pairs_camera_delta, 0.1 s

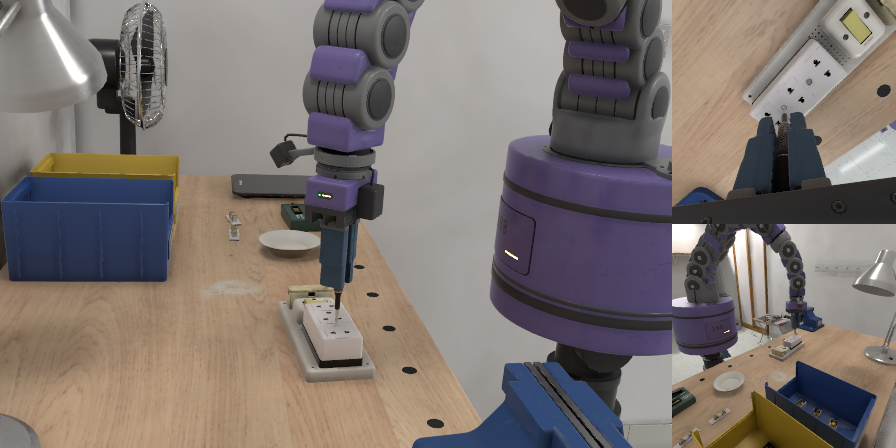R 1 59 909, -6 95 30, 41 -25 88, 14. Base. Camera 443, 6 -95 -29

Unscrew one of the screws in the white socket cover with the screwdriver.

position x=+1 y=-2 z=+0 rotation rx=-1.4 ry=+24.1 rz=+7.3 grip=-9 | base forward=+0 left=+0 turn_left=+0.0
